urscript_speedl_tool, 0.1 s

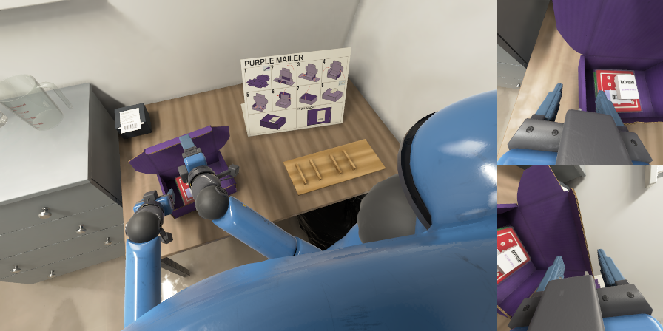R -172 574 386, -41 32 85, -10 -95 31, 65. L -287 725 303, -19 73 65, 96 0 28, 65. Base. Camera 1599, 0 86 50, 100 0 0

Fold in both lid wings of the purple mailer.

speedl(in_tool([-0.218, 0.011, -0.061, 0.95, 0.28, 0.66]), a=5) # right
rq_move(79) # right
speedl(in_tool([0.080, -0.063, -0.063, -0.58, 0.02, 0.61]), a=5) # left
rq_move(78) # left
set_base([0.000, 0.000, 0.00])
